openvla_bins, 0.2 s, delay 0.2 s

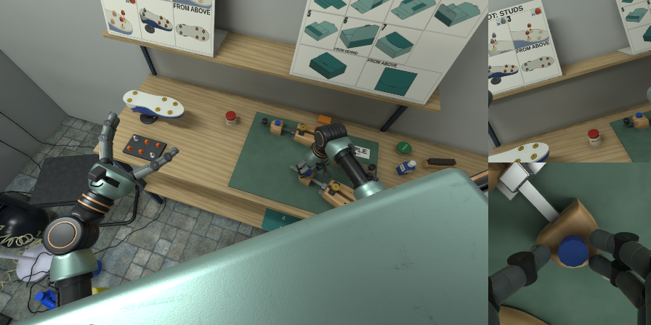R 250 33 878, 0 47 88, -96 25 -13, 31, tips 0 -25 145, 12 24 146, -12 24 146. L -229 -58 523, 43 -84 33, 87 48 9, 126, tips 0 75 145, 12 -74 147, -12 -74 147. Base. Camera 863, 0 -47 -88

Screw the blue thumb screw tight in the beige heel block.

128 127 128 129 95 65 55 128 130 128 128 124 128 128 125 128 128 128 128 128 128 128 255 128 128 128 128 128 128 128 128 128 128 128 128
